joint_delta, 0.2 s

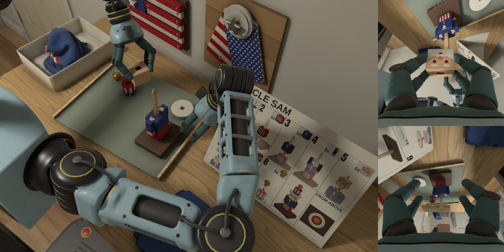R joints 79 86 -68 117 -69 85 42, 402 -298 240, 6 37 -93, -99 17 0, 76, tips 19 -46 131, 19 46 131, -19 46 131, -19 -47 131. L joints 111 16 -101 81 -42 71 30, 435 -78 293, -25 -46 -85, 88 -48 0, 41, tips 19 28 130, 19 -29 131, -19 -29 131, -19 28 131. Torso joints 700. Base. Camera -70 -560 935, 51 32 -80, 53 -85 -1

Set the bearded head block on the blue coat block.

R499500499500499499500501t500500500i500500500m500500500r500500500 L571492450591471333761485t500473490i500543479m500542480r500460480 T501 B500500500
